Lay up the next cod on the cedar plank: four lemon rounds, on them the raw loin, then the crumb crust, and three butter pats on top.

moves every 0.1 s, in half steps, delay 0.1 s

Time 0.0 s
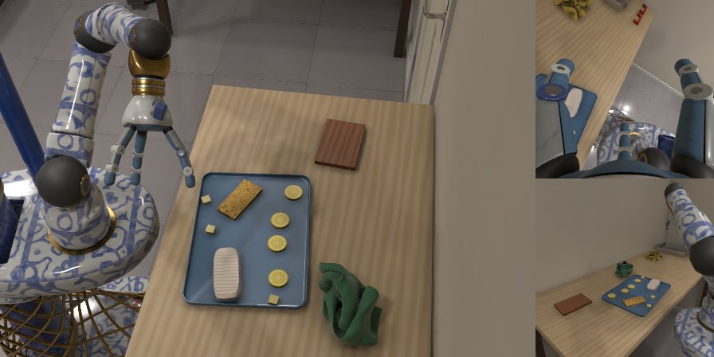C550 R441726438494563423401502510142t500418647i571541647m429541647e402725544

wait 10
Rt500506500i495497500m505497500
Rt500512500i490494500m510494500
R500502500t500511500i490494500m510494500
Rt500509499i491495499m509495499
Rt500506500i491495500m509495500
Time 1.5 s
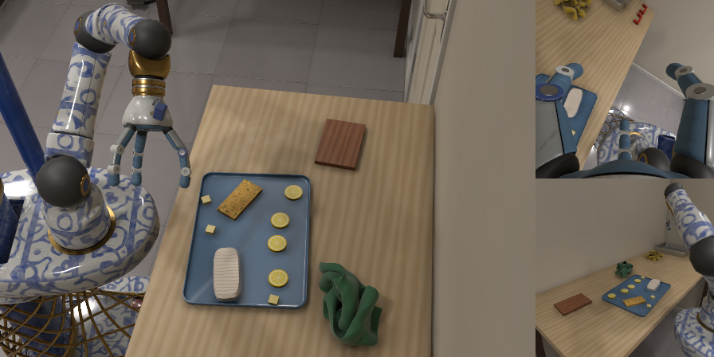C550 R441726438494563423401502510120t500431647i559534647m441534647e402725545

Rt500505500i490495500m510495500
Rt500506500i490494500m510494500
Rt500507500i490494500m510494500
Rt500508500i490494500m510494500
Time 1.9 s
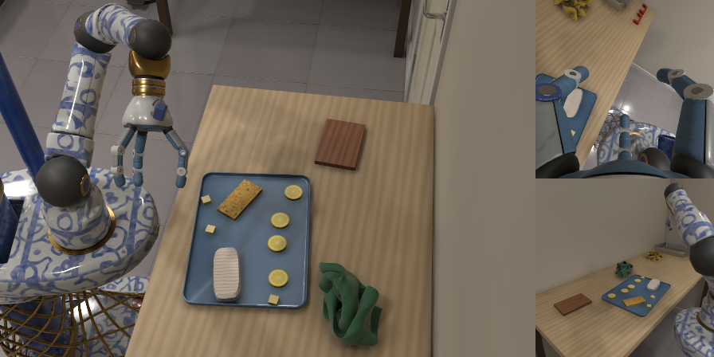C550 R441726438494563423401502510097t500439647i547527647m453527647e402725545

Rt500508500i490494498m510494498
Rt500508500i490494494m510494494
Rt500508500i490494490m510494490
Rt500508500i494497493m506497493
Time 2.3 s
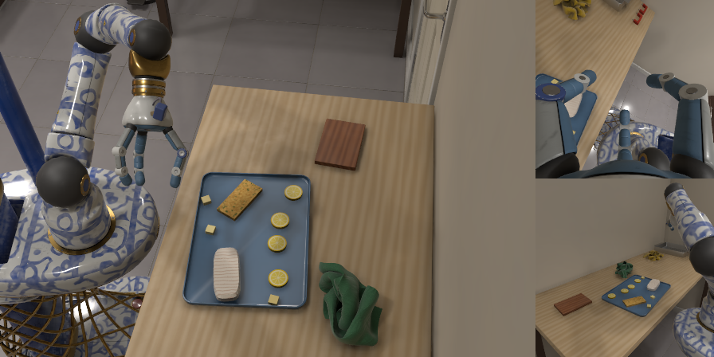C550 R441726438494563423401502510069t500450647i533519641m467519641e402725545

Rt500511494i496498494m504498494
Rt500512490i497498495m503498495
Rt500511488
Rt500508497i496498498m504498498
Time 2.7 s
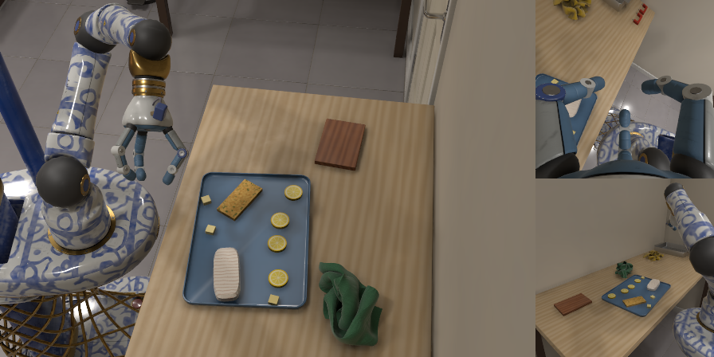C550 R441726438494563423401502510051t500465637i528516634m472516634e402725545

Rt500506501i490494495m510494495
Rt500498502i501500500m499500500
Rt500499496
hold
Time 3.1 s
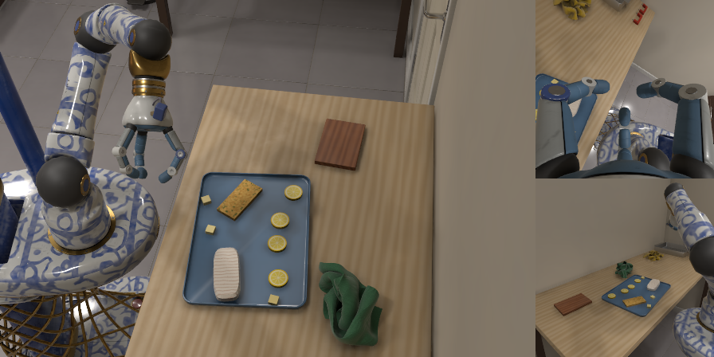C550 R441726438494563423401502510046t500467637i526515632m474515632e402725545

hold
hold
B501505500
B502513500
B504522500
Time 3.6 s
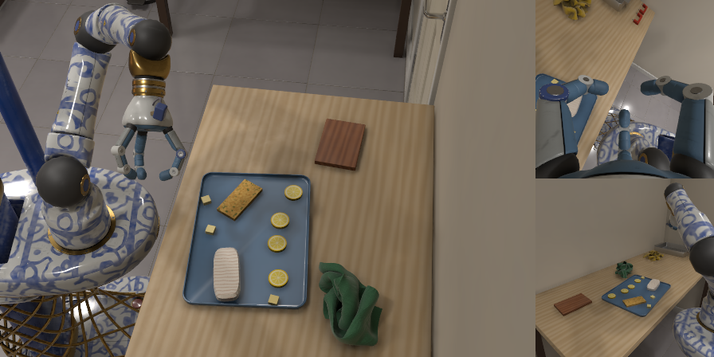C550 R441726439494564423401502510049t500467633i528516633m472516633e402725547

B505530500
B507537501
B508543501
B509548501
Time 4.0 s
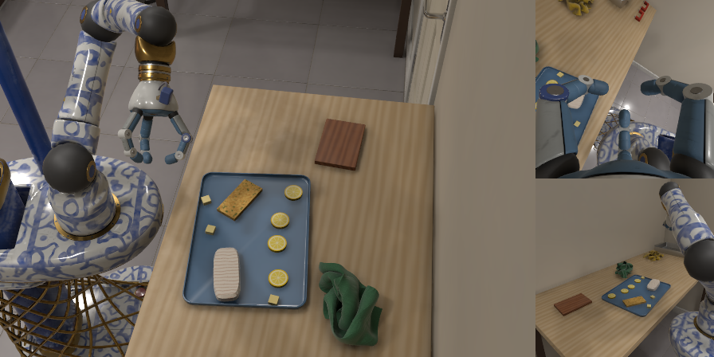C550 R443726453494564423401502510049t500467633i528516633m472516633e405725562

B509551500
B510554500
B510555500
B510554501
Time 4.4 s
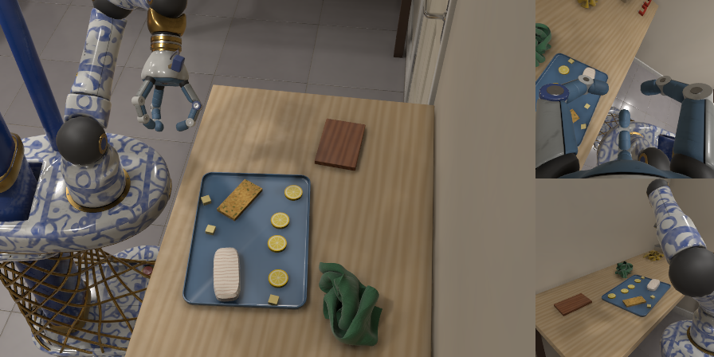C550 R447726475494564423401502510049t500467633i528516633m472516633e408725584

B509551501
B508548500
B507543500
B507537500
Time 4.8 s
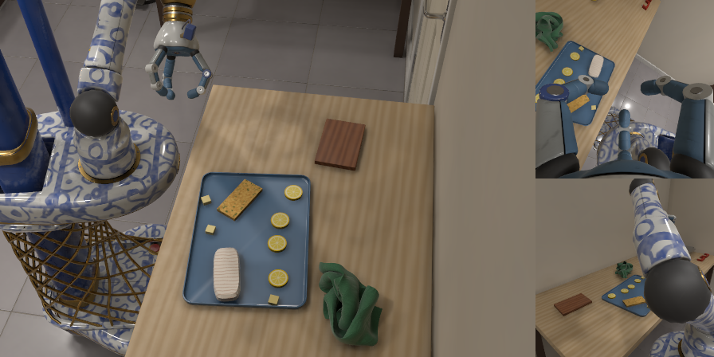C550 R450726496494563423400502510049t500467633i528516633m472516633e411725604

B506529501
B504522500
B502513500
hold
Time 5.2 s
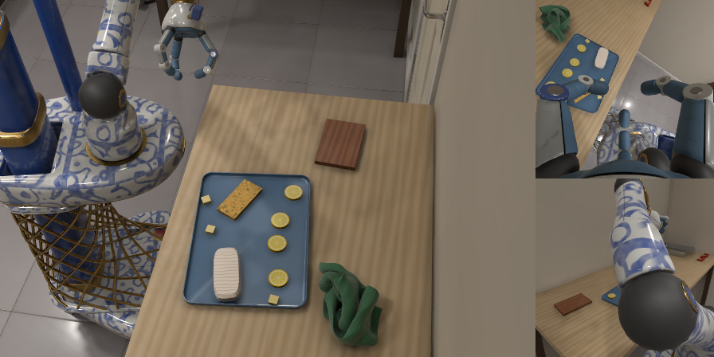C550 R452726508494563423400502510049t500467633i528516633m472516633e413725614

hold
hold
hold
hold
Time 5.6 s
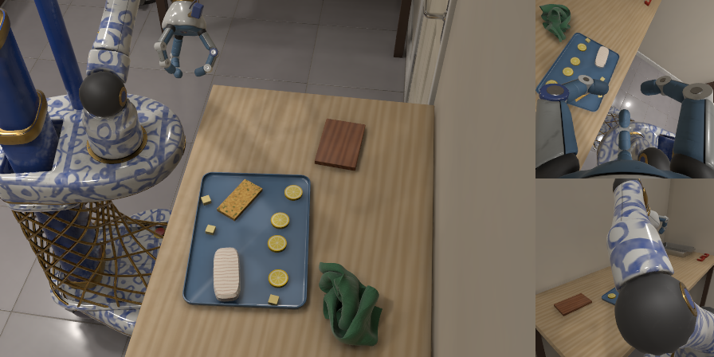C550 R452726508494563423400502510049t500467633i528516633m472516633e413725614

hold
hold
R501496498501498498500
R501490494503492497500
R502480486504484495500
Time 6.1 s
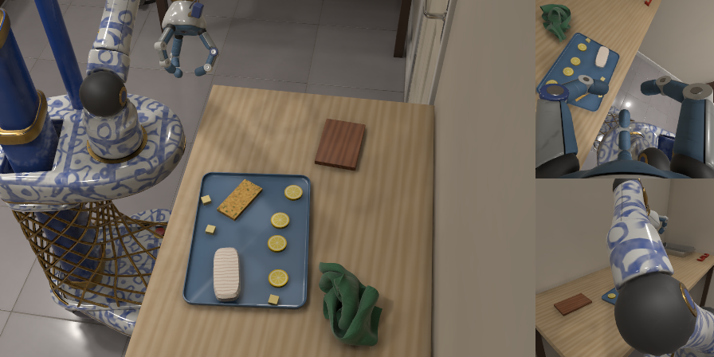C550 R452726508495564423400503508049t500467633i528516633m472516633e411723614

R501472477508478492500e455454472
R503468467509474489500e444442459
R504466454512468488500e437434443
R508470440512464488500e435428427
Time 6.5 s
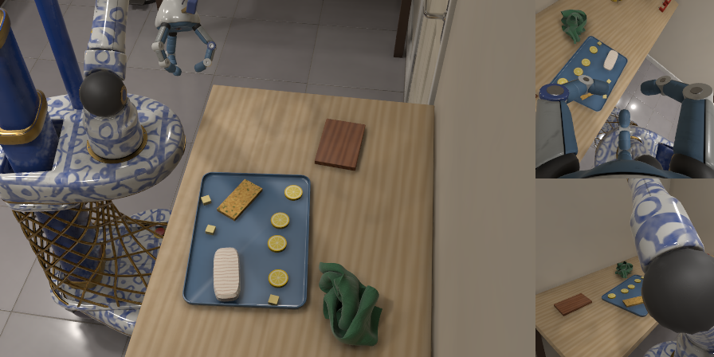C550 R453720502512568428401509492049t500467633i528516633m472516633e401712605

R512478425512462488500e436426410
R519492410513462490500e444428391
R528510399512464492500e457434375
R540534391513464495500e475444364
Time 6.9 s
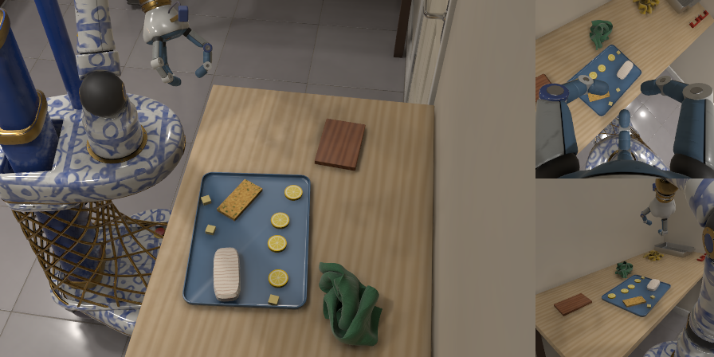C550 R457717487535573442407518467049t500467633i528516633m472516633e390697582

R550558387512466498500e496456357
R561584387509468504500e516468355
R569606394507470509500e538482360
R574624408503472514500e557496370
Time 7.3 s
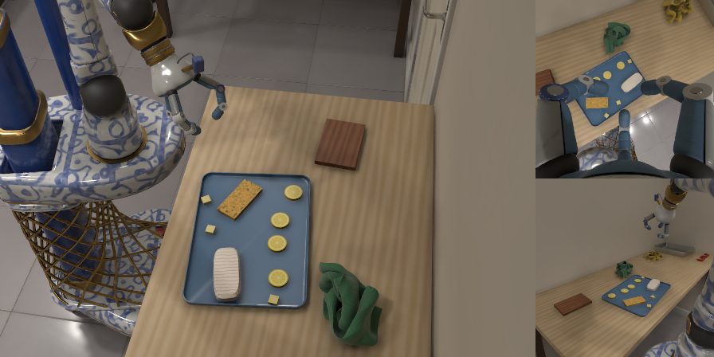C550 R469732464546579459417521448049t500467633i528516633m472516633e393689552

R574634423499472517500
R572638439496474520500
R563636453495476522500e586524421
R554628464493478521500e588530442
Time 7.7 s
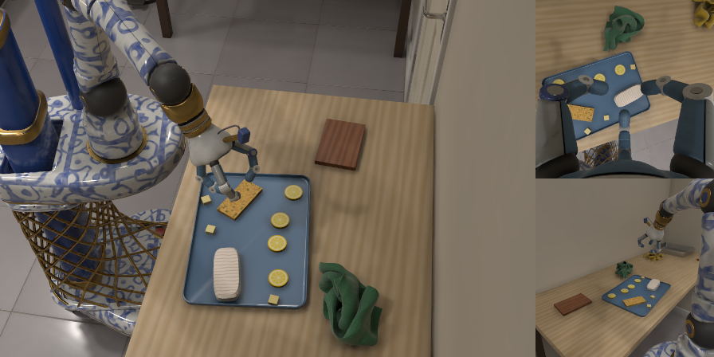C550 R484760449542585468427510432049t500467633i528516633m472516633e410693530

R547614476491478520500e582532461
R535596484491482520500e569530471
R526574489491486516500e555526482
R518554494493488512500e539520490
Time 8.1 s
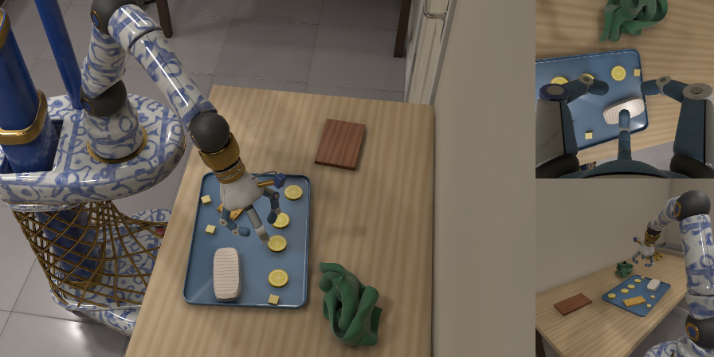C550 R493783445533589469437496422049t500467633i528516633m472516633e425699523

R510530498495492507500e524512495
R503512499
hold
R500500500
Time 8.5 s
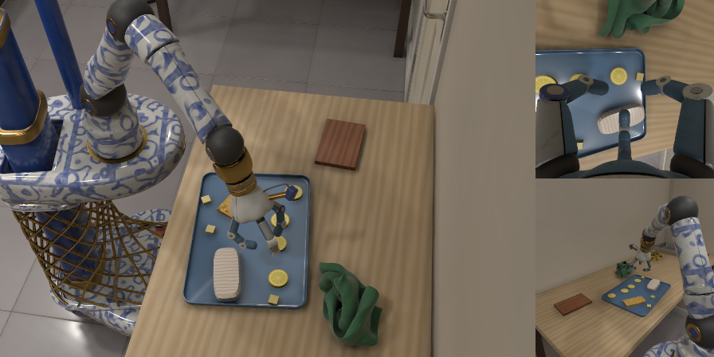C550 R494789444531590468441492419049t500467633i528516633m472516633e428701522

hold
hold
R504510495505500504500
R511522489511500511500
R517536486517500516500
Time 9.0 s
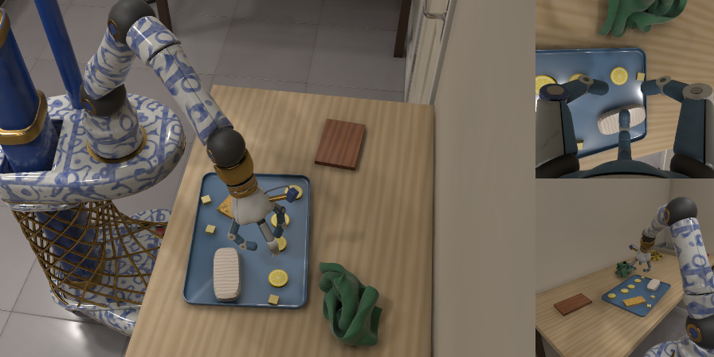C550 R495791443527592472442492419049t500467633i528516633m472516633e431703520

R518544484520500519500
R516550483521500522500
R515552485523500523500
R511548489524500521500
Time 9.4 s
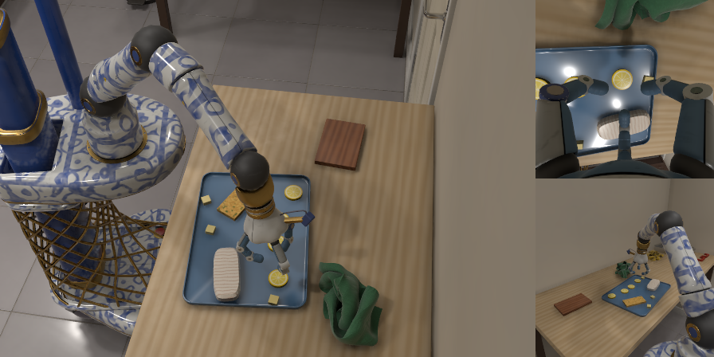C550 R499801440512598486442496418049t500467633i528516633m472516633e442716510

R508542492521500518500
R504534495515500515500
R503528499512500512500
R500516500508500508500
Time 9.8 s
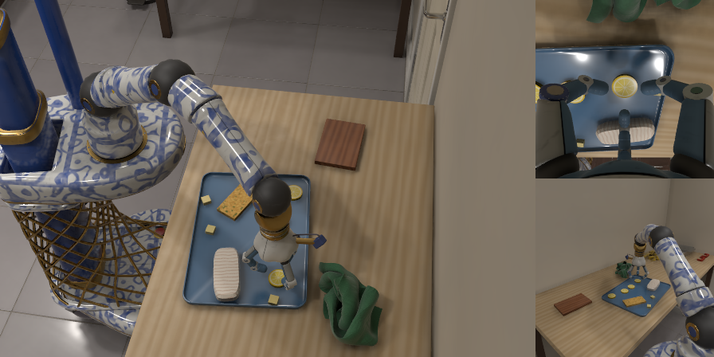C550 R499809439501600499442499418049t500467633i528516633m472516633e449728502

R500506500
hold
hold
R501510498501512498500
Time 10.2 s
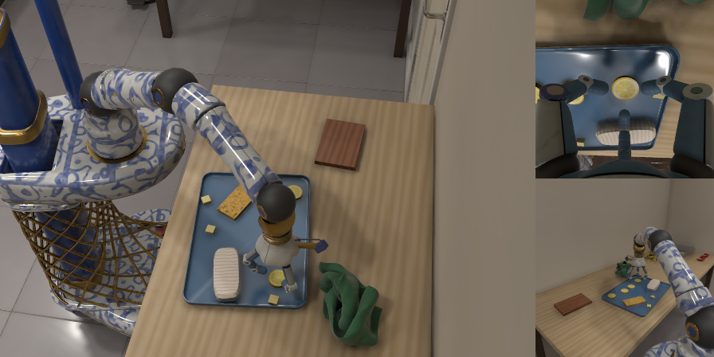C550 R499810439499600500442500418049t500467633i528516633m472516633e449730501

R499520497501520498500
R498524499500516500500
R500520500
R500516500
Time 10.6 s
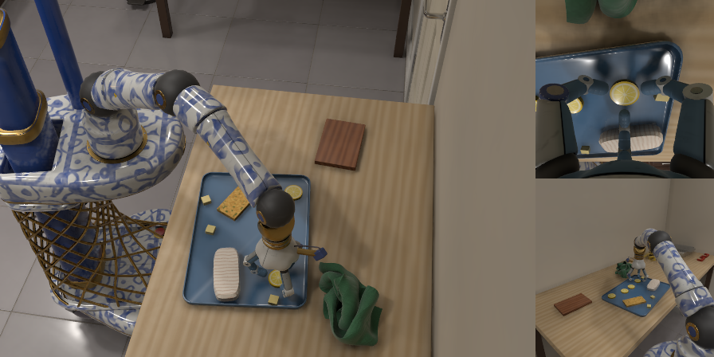C550 R499814439500600500434500424049t500467633i528516633m472516633e450731501

R500514500
R500508500
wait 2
Rt500501500i499500500m501500500
R500504500t500505499i495498500m505498500
R500506500
